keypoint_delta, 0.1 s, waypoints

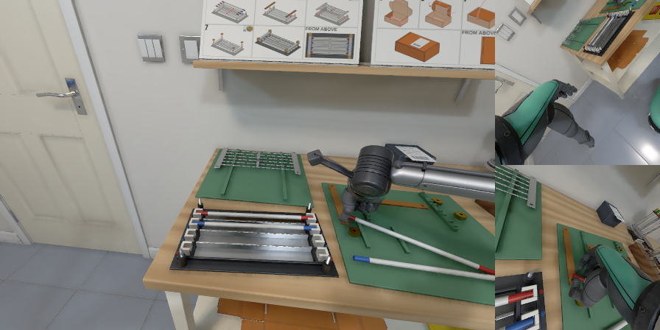R 257 355 392, -2 100 6, 63 -4 78, 8, tips 17 30 106, 18 63 108, 6 43 73, -10 40 63, -22 40 57. L -403 191 49, -1 100 0, -42 -1 -91, 96, tips 15 12 123, 21 -106 124, 4 -106 125, -13 -107 122, -28 -104 102. Base. Head -6 14. Camera 1201, 1 49 87, 100 -3 0

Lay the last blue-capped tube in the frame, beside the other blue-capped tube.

R500482500503500502497500495t500500500i500500501m500500501r500500501l500500502 L500500499499501502499500502 B501500500 E501499
